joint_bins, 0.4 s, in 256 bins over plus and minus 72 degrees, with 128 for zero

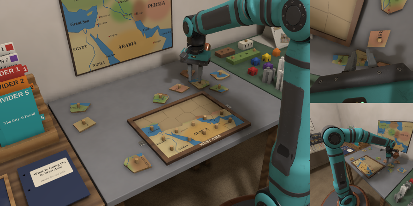R joints -17 0 115 1 65 47, 598 163 57, -1 1 -100, 51 86 1, 28. Camera -534 419 702, 83 -6 -55, -11 -99 -6

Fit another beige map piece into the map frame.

131 131 126 128 127 128 66
